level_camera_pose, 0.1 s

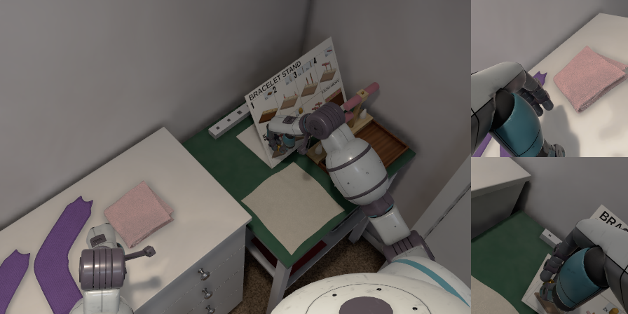R 141 1196 831, -3 100 3, -76 -4 64, 4, tips 21 45 153, 31 68 154, 5 71 155. L -308 1099 419, 1 100 0, 51 0 -86, 60, tips 21 -18 153, 30 -98 154, 6 -98 154. Base. Camera 1364, 0 83 55, 100 0 0
R535799458497600503424496564004t500500500i500500500m500500500 L423775355501600500551500414060t500500500i500500500m500500500 B500500500

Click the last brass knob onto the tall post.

R547794465498600503425497566000t502517494i499490496m501492496 L423775355500600500552499414060
